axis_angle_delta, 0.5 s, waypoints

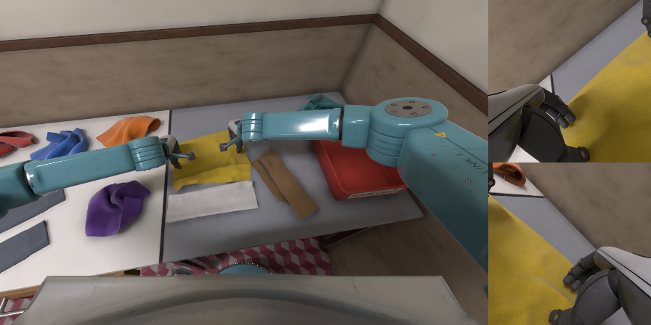R 566 28 21, 2 5 -100, 95 31 4, 43, tips 15 18 124, 21 76 125, 4 75 125. L 500 226 22, 5 -3 -100, -96 -29 -4, 42, tips 15 -19 124, 21 -76 125, 4 -76 125. Base. Head 0 57. Camera 143 0 554, 54 0 -84, 0 -100 0

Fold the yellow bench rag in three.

right position: 0.0 0.0 -0.9; rotation: -0.96 -0.28 0.02 0.5; gripper: 4.4; thumb: 0.0 -0.1 0.0; index: 0.0 0.1 0.0; middle: 0.0 0.1 0.0
left position: 0.0 0.0 -0.9; gripper: 4.4; thumb: 0.0 0.1 0.0; index: 0.0 -0.1 0.0; middle: 0.0 -0.1 0.0
base: 0.0 0.0 0.0
